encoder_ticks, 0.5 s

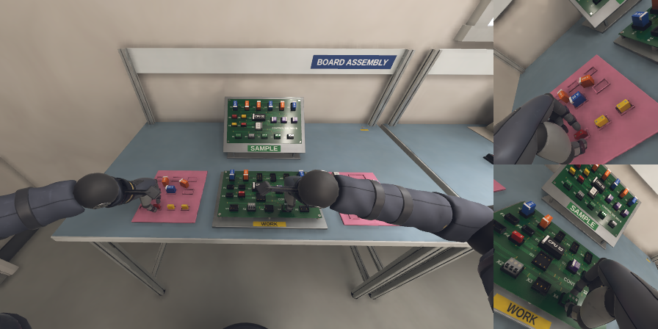R joints 73 36 -82 124 41 -89 80, 478 -70 50, 0 0 -100, 100 9 0, 3, tips 15 33 124, 16 57 125, 6 45 63, -10 43 56, -22 41 51. L joints 59 87 -74 132 45 -60 64, 438 346 27, 0 0 -100, -99 -11 0, 7, tips 15 -31 125, 15 -62 126, 7 -43 74, -10 -40 66, -22 -38 59. Torso joints 661. Base. Camera 134 11 516, 73 10 -67, 13 -99 0
2882,2455,1110,3459,2515,1030,2960,3,15,33,124,16,57,125,6,45,63,-10,43,56,-22,41,51,2716,3034,1201,3545,2555,1371,2777,7,15,-31,125,15,-62,126,7,-43,74,-10,-40,66,-22,-38,59,661,0,0,2048

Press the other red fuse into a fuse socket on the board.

2884,2456,1097,3456,2510,1040,2966,0,16,44,120,18,45,121,6,45,63,-10,43,55,-21,41,51,2710,3031,1197,3542,2545,1377,2782,0,15,-37,124,16,-54,125,7,-43,74,-10,-40,67,-21,-38,59,661,0,0,2048
